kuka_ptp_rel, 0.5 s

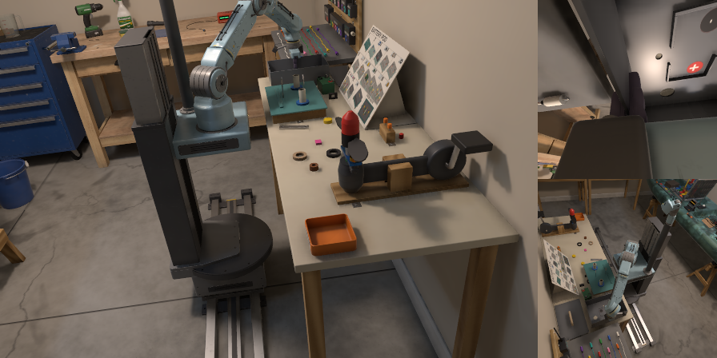R joints -54 54 -1 72 -16 63 35, 443 509 871, 1 0 -100, 0 -100 0, 3. Torso joints 500. Base. Camera 214 -1606 1539, 1 85 -52, 99 -8 -11

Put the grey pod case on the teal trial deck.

PTP_REL {A1 -0.06, A2 -1.61, A3 -0.13, A4 -0.49, A5 -0.73, A6 2.52, A7 -0.86}
GRIP(0.0)
